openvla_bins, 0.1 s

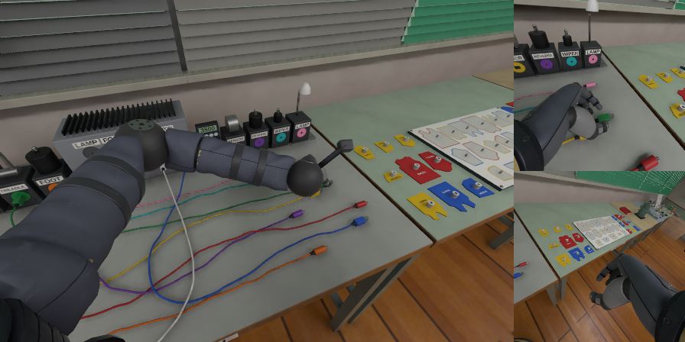R 488 55 245, -20 60 77, 64 -51 57, 13, tips 15 27 125, 15 67 126, 7 43 74, -10 40 66, -22 39 60. L 190 21 658, 61 43 67, 32 64 -70, 14, tips 14 -27 124, 15 -68 125, 6 -44 74, -10 -40 66, -21 -39 60. Base. Head 20 43. Camera 1296, 0 -74 -68

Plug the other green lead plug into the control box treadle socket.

128 128 128 128 128 128 35 128 128 128 128 128 128 128 128 128 128 128 128 128 128 128 128 131 131 128 128 128 35 128 128 128 128 128 128 128 128 128 128 128 128 128 128 128 128 128 128 128 128
